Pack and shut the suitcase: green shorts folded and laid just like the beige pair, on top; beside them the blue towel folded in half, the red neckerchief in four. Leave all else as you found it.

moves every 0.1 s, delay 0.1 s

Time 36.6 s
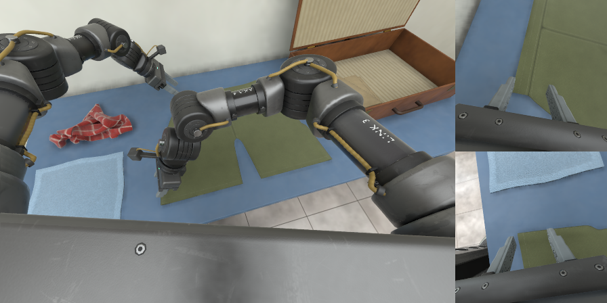C560 R448634296452587486472500596055e539564324 L447634401555582516528500404055e402557328 E503560

R500500500
L500500499
hold
L500501500
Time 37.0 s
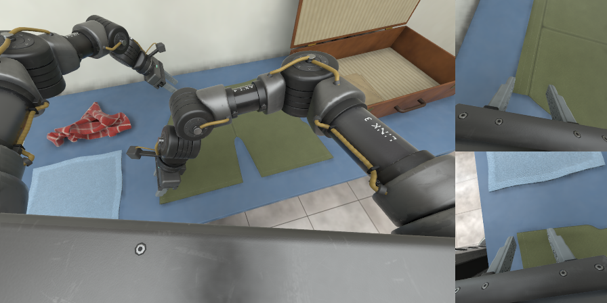C560 R448633296452587486472500596055e539563325 L447633401555582516528500404055e402556328 E503560

R500502500 L500502500
R499506500 L501505500
R499511500500500500497 L502510500500500500497
R499516499 L503517500
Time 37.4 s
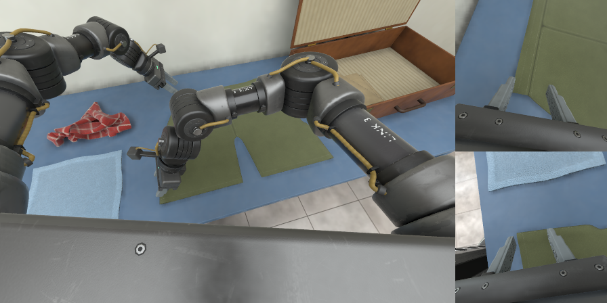C560 R448634296452587486472500596055e539563324 L447634401555582516528500404055e402557328 E503560

R499520499 L503522499
R498523499 L503523499
R498522500 L503521499
R498517500 L502517500
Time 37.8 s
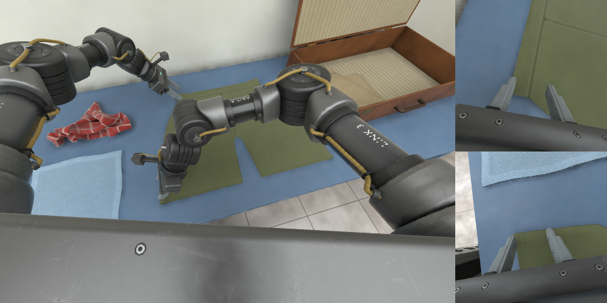C560 R447642296452587486472500596052e538569323 L448642401555582516528500404052e405562328 E503560

R499511500 L502512500
R500506500500500500497 L501506500500500501497
hold
L500499500500500500500
